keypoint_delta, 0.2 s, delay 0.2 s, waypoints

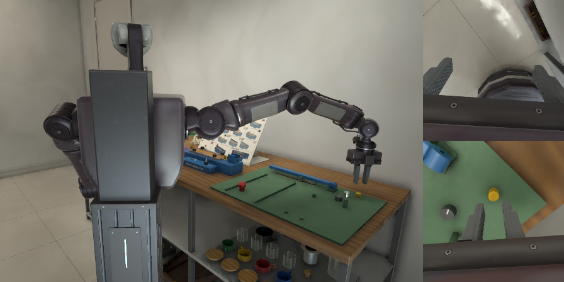R 590 397 1033, 0 100 0, 100 0 0, 24. L -444 589 1349, 0 100 0, 100 0 6, 110. Base. Camera 1237, 0 23 97, 100 -2 0

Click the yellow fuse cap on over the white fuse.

R499525500494500500510500500 L500500500500500501500500501 B500500500
